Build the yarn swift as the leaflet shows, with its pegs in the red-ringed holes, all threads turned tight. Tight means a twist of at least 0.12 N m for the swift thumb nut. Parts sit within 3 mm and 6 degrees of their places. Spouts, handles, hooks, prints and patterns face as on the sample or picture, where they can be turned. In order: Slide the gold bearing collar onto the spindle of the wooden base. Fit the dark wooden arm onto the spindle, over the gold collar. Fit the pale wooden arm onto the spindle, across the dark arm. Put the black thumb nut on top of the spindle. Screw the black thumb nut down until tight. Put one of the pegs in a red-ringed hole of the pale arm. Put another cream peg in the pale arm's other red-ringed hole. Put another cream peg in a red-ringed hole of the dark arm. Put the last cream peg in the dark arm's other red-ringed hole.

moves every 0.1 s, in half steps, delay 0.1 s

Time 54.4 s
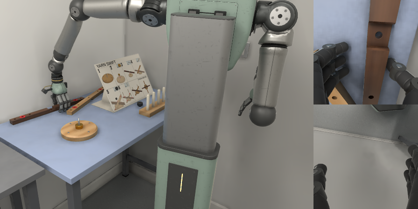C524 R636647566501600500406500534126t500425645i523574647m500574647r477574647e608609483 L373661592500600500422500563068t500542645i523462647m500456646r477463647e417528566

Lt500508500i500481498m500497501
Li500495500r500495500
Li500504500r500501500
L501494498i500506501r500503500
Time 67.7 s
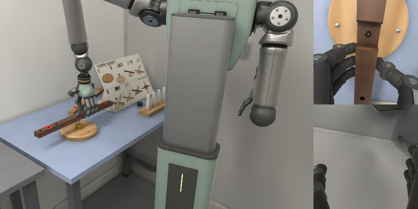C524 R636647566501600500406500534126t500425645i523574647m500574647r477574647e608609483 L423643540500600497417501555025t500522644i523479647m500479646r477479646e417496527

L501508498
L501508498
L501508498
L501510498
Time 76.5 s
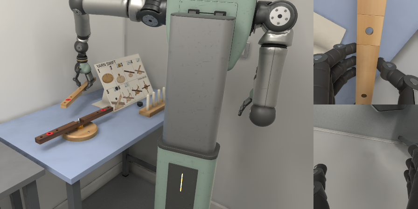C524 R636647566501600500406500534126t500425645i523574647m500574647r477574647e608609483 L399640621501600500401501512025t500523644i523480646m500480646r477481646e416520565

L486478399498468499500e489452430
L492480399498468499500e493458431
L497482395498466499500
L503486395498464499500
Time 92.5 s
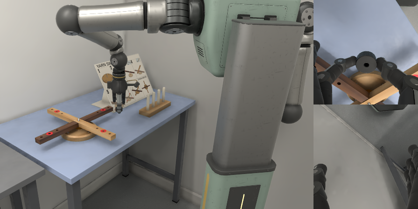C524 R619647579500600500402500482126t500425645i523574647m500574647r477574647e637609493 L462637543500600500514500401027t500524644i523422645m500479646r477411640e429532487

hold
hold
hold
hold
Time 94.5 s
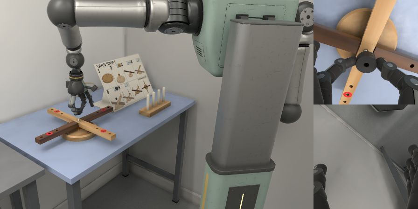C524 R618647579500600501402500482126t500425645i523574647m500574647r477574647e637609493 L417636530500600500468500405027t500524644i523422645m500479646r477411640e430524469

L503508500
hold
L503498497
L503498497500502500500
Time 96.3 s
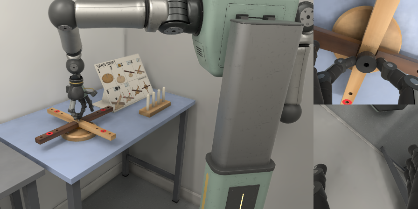C524 R618647579500600500402500482126t500425645i523574647m500574647r477574647e637609493 L417643531500600500467500406027t500524644i523422645m500479646r477411640e429526472

L504504498
L503498500
hold
hold
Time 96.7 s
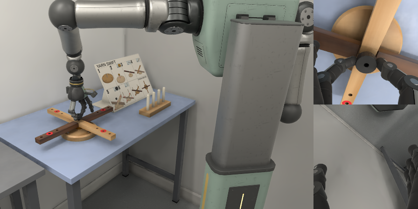C524 R619647579500600501402500482126t500425645i523574647m500574647r477574647e637609493 L417643531500600500467500406027t500524644i523422645m500479646r477411640e429526473

hold
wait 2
L504498498500542500500t500484495
L504498498500584500500
L503498500500598500500
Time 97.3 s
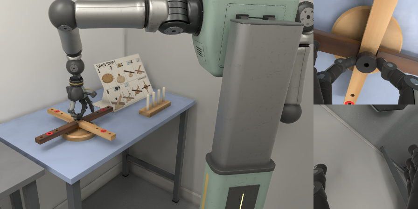C524 R618647579500600500402500482126t500425645i523574647m500574647r477574647e637609493 L417643531500600500455500411027t500524644i523422645m500479646r477411640e429526473

L503498500500600500500
L503498500499600502500
L503498500499600502500
L503498500500602500500
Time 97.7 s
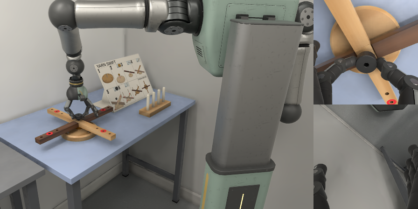C524 R618647579500600501402500482126t500425645i523574647m500574647r477574647e637609493 L417643530500600499403500475027t500524644i523422645m500479646r477411640e429526473

L503498500500600500500
L503498500502600501500
L504498501502600501500
L504498501500602500500
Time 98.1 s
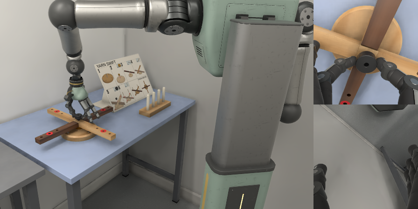C524 R618647579500600500402500482126t500425645i523574647m500574647r477574647e637609493 L417643530500600500408500540027t500524644i523422645m500479646r477411640e429526473

L504498501500602500500
L504498501500602500500
L504496501500600500500
L504498501500600500500
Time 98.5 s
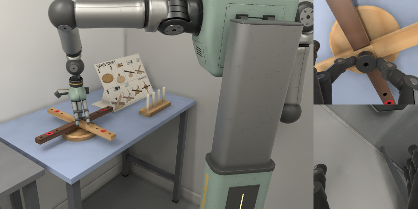C524 R618647579500600500402500482126t500425645i523574647m500574647r477574647e637609493 L417643530500600500470500595027t500524644i523422645m500479646r477411640e429526473

L507498501500602500500t500488496m500517494
L507496501500602500500t500496499m500506499
L506498500500602500500t500501500m500501500
L506498500500600500500m500501500
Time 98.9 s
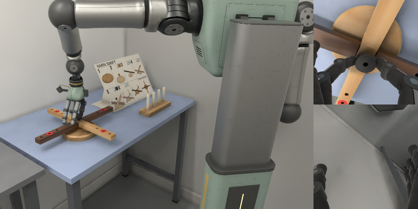C524 R618647579500600500402500482126t500425645i523574647m500574647r477574647e637609493 L417643531500600499536501593028t500524644i523422645m500478646r477411640e429526473

L506498500500586500500t500502500m500501499
L503498500500514500500t500502500m500501499
L501498498503434500500t500504500m500499499
L501498498503396500500m500499499
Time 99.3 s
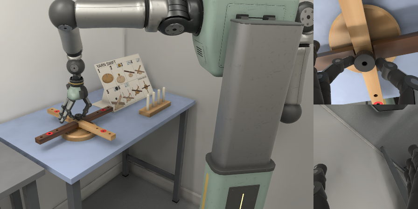C524 R619647579500600501402500482126t500425645i523574647m500574647r477574647e637609493 L417643531500600499575501566033t500525644i523422645m500475646r477411640e429526473

L503498497500390500500m500499500
L503498500500392500500m500499500
L501498498500390500500
L503498497500390500500t500501500i500489494m500499500r500494496
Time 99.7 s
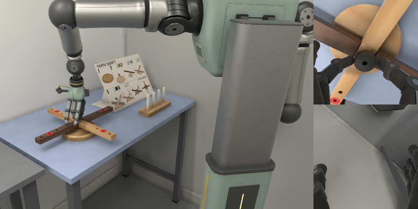C524 R619647579500600500402500482126t500425645i523574647m500574647r477574647e637609493 L417643531500600500494500600037t500529644i523422645m500474646r477411640e429526473

L503498497500392500500i500486492m500498500
L501496498500390500500i500483489r500489492
L501496498500390500500i500487491m500499501
L501498498500390500500i500489492r500493494
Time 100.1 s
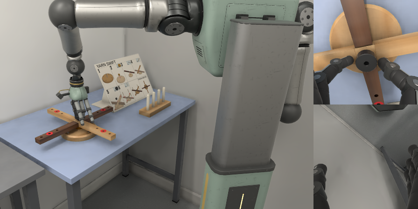C524 R618647579500600500402500482126t500425645i523574647m500574647r477574647e637609493 L417643531500600500423500563039t500529644i523407637m500472646r477404635e429526473

L501498498500390500500t500501500i500493494r500495496
L503498497500390500500r500497497
L504498498500392500500i500499499
L503498500502390501500i500496496
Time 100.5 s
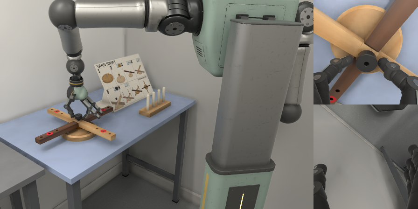C524 R618647579500600500402500482126t500425645i523574647m500574647r477574647e637609493 L417643530500600499401500486040t500530644i523401632m500472647r477398630e429526473

L501498498502388501500i500496496
L501496498500388500500i500496496
L501496498501392498500
L503498497501390498500
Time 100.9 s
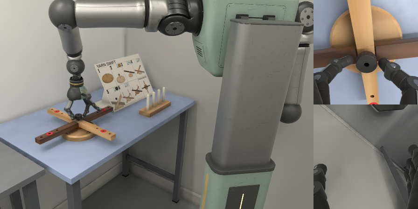C524 R618647579500600500402500482126t500425645i523574647m500574647r477574647e637609493 L417643531500600500436500423040t500530644i523401632m500472647r477398629e429526473

L503498497500390500500
L503498500500390500500
L503498500500390500500
L503498500500392500500
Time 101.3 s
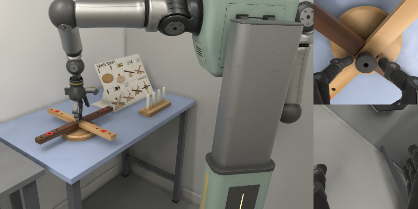C524 R618647579500600500402500482126t500425645i523574647m500574647r477574647e637609493 L417643531500600500524500403040t500530644i523401632m500472647r477398629e429526473

L503498497500392500500t500499501i500497497m500502500
L503498497502390501500t500496501m500506500
L501496498502398501500
L501496498500434500500t500495500m500506500
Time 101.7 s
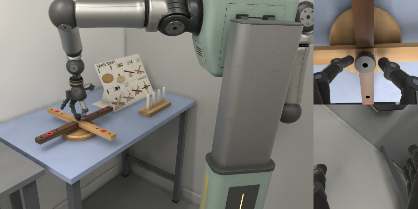C524 R618647579500600500402500482126t500425645i523574647m500574647r477574647e637609493 L417643531500600500587500451036t500528645i523401632m500475647r477398629e429525473

L503498497t500494500m500500499
L504498498500498500500t500498499m500502499
Lt500495498i500497497m500510497r500501501
L501498498500508500500t500490497i500500499m500520494r500504504
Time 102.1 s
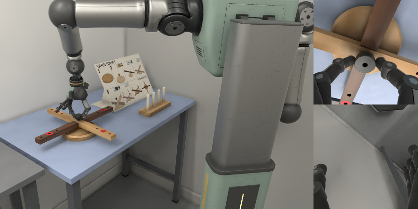C524 R618647579500600500402500482126t500425645i523574647m500574647r477574647e637609493 L417643531500600500595500468031t500524645i523401633m500475647r477398629e429525473

L503498497500542500500t500485495i500503503m500527490r500506505
L504498498500580500500t500485495i500505504m500525490r500506505
L504498498500600500500t500485495i500505503m500525490r500506505
L504498498500604500500i500505503r500506505
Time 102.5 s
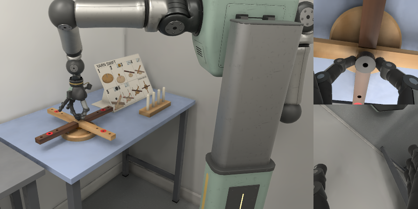C524 R618647579500600500402500482126t500425645i523574647m500574647r477574647e637609493 L417643531500600500575500433027t500523645i523406636m500478646r477403634e429526473

L504498498500602500500i500504503r500507505
L503498500500602500500i500507504
L503496500500604500500
L503496500500602500500i500503502r500504503
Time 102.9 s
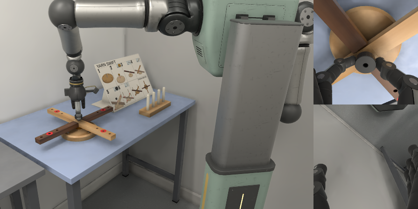C524 R618647579500600500402500482126t500425645i523574647m500574647r477574647e637609493 L417643530500600500507500400027t500523645i523413641m500478646r477411640e429525473

L503498500502602501500i500504502r500505503
L503498500502604501500
L503496500500604500500i500502501r500500499
L503496500500602500500i500502501r500501500
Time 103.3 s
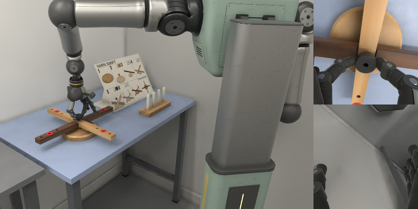C524 R618647579500600501402500482126t500425645i523574647m500574647r477574647e637609493 L417643530500600500434500424027t500524645i523418644m500479646r477416643e429525473

L504498501500600500500r500502501
L504496501500600500500t500484494r500505503
L504496501500604500500
L504498501502604501500
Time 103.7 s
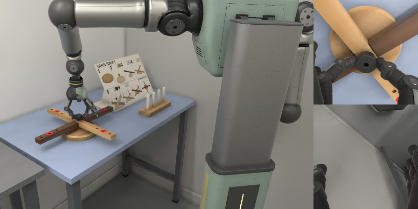C524 R618647579500600501402500482126t500425645i523574647m500574647r477574647e637609493 L417643530500600500402500481027t500524645i523419644m500479646r477417643e429525473

L504496501502600501500
L504496501500600500500
L504496501500604500500
L506496502500602500500
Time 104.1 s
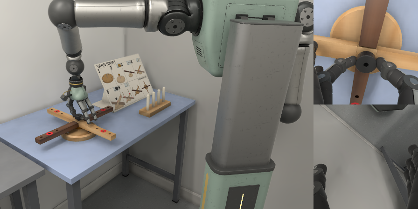C524 R618647579500600501402500482126t500425645i523574647m500574647r477574647e637609493 L417643530500600500422500563027t500524645i523419644m500479646r477420645e429525473

L506496502500602500500
L506496502500604500500
L507496501500602500500
L507496501500602500500t500488496m500518494
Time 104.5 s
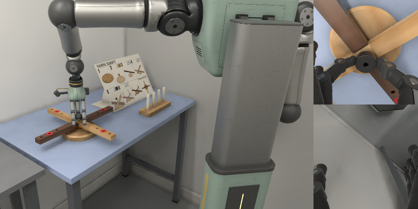C524 R618647579500600501402501482126t500425645i523574647m500574647r477574647e637609493 L416643530500600499489501599027t500524645i523419644m500479646r477420645e429525473

L507496501500602500500t500496499m500506498
L507496501500602500500t500501500m500501500
L507496498500602500500m500500499
L504498498500588500500t500502500m500501499
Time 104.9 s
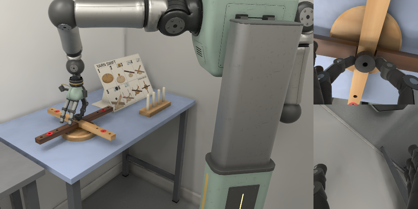C524 R618647579500600500402500482126t500425645i523574647m500574647r477574647e637609493 L417643531500600499561501579030t500524645i523419644m500476647r477420645e429525474

L501498498501514498500t500502500m500501499
L500498500501434498500t500504500m500499500
L501498498500398500500t500505500i500493496m500497500r500493496
L504498498500390500500i500487492m500496500r500488493
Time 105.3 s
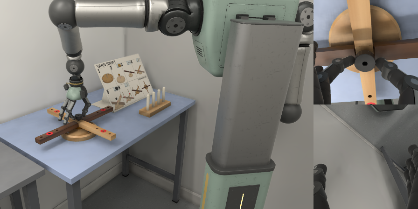C524 R618647579500600500402500482126t500425645i523574647m500574647r477574647e637609493 L417643531500600500555500583034t500527645i523419644m500474647r477420645e429525474

L504496498502390501500i500483489r500484489
L501496498502390501500m500499500r500485489
L501498498500390500500i500491492
L501498498500390500500i500495495r500493494
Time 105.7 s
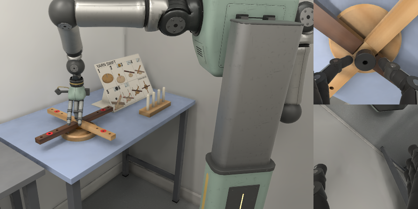C524 R619647579500600500402500482126t500425645i523574647m500574647r477574647e637609493 L417643531500600500475500597041t500530645i523402634m500471647r477403634e429525473

L501498498500392500500i500496496r500496497
L503498497500390500500i500498498
L503498497500392500500r500499499
L503498497500390500500
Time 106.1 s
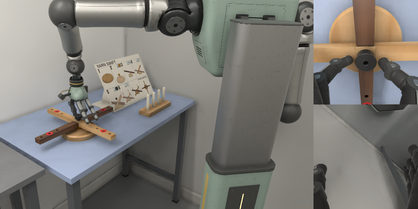C524 R618647579500600500402500482126t500425645i523574647m500574647r477574647e637609493 L417643531500600500417500556041t500530645i523402633m500471647r477397629e429525473

L501498498500388500500i500495495
L503498500500390500500r500497497
L503498500500392500500r500496496
L503498497502390501500r500496496
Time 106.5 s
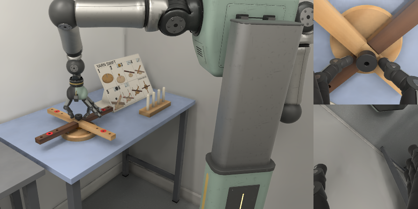C524 R618647579500600500402500482126t500425645i523574647m500574647r477574647e637609493 L417643531500600499406500466041t500530645i523403634m500471647r477401632e429525474

L503496497502392501500
L501496498501390498500
L503498500501390498500
L503498500500388500500
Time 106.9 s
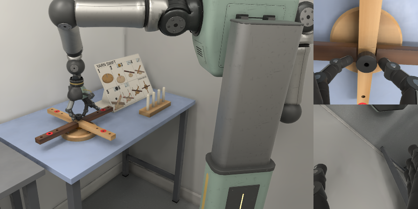C524 R618647579500600501402500482126t500425645i523574647m500574647r477574647e637609493 L417643531500600500461500408041t500530645i523402634m500471647r477401632e429525473

L503498500500388500500
L501498498500390500500
L503498497500392500500
L503496497502392501500t500499500m500502500r500496497
